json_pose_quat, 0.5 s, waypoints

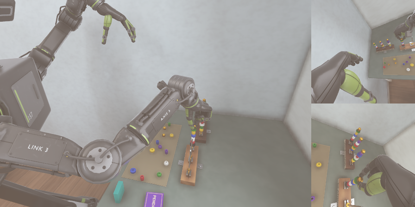R 661 -110 145, 1 0 -100, 87 50 1, 4, tips 12 33 124, 17 59 127, 7 44 77, -10 40 69, -21 39 62. L 425 142 438, 0 0 -100, -100 0 0, 96, tips 15 12 123, 21 -106 124, 4 -106 125, -13 -107 122, -28 -104 102. Base. Camera 393 -632 544, 19 86 -47, 97 -24 -4
{"right": {"position": [0.661, -0.110, 0.145], "rotation": [0.006, 0.500, 0.866, 0.003], "gripper": 0.004, "thumb": [0.012, 0.033, 0.124], "index": [0.017, 0.059, 0.127], "middle": [0.007, 0.044, 0.077], "ring": [-0.010, 0.040, 0.069], "little": [-0.021, 0.039, 0.062]}, "left": {"position": [0.425, 0.142, 0.438], "rotation": [0.001, 0.708, -0.707, -0.001], "gripper": 0.096, "thumb": [0.015, 0.012, 0.123], "index": [0.021, -0.106, 0.124], "middle": [0.004, -0.106, 0.125], "ring": [-0.013, -0.107, 0.122], "little": [-0.028, -0.104, 0.102]}, "base": [0.000, 0.000, 0.000]}

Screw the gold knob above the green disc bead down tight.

{"right": {"position": [0.660, -0.110, 0.145], "gripper": 0.012, "thumb": [0.014, 0.027, 0.124], "index": [0.017, 0.064, 0.127], "middle": [0.007, 0.044, 0.076], "little": [-0.020, 0.039, 0.062]}, "left": {"rotation": [0.001, 0.708, -0.707, 0.000]}}
